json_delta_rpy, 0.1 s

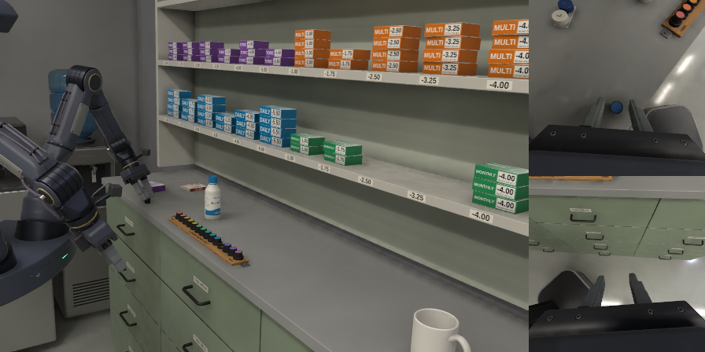R 489 -276 95, 32 38 -87, 76 -65 0, 42. L 280 492 28, 53 -13 -84, -24 -97 0, 42. Camera 941 -1275 548, -12 97 -23, 99 13 4

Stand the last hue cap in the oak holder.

{"left": {"position": {"x": -0.1, "y": 0.0, "z": -0.8}, "grip": 0.09}}
